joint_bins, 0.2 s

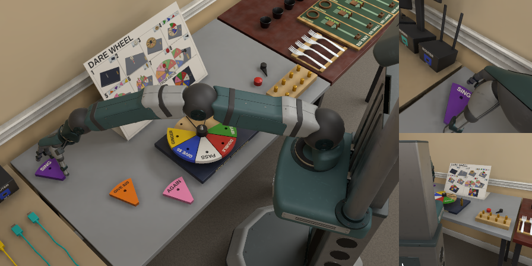R joints -11 71 44 26 32, 840 189 38, 4 33 -94, 97 -23 -4, 71, tips 15 -12 123, 15 105 124, 7 44 74. Torso joints 566. Base. Camera 154 829 1224, 18 -59 -78, -96 -29 -1

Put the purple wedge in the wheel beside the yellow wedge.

127 136 122 126 128 190 128 128 128 128 128 128 128 128 128 128 128 128 128
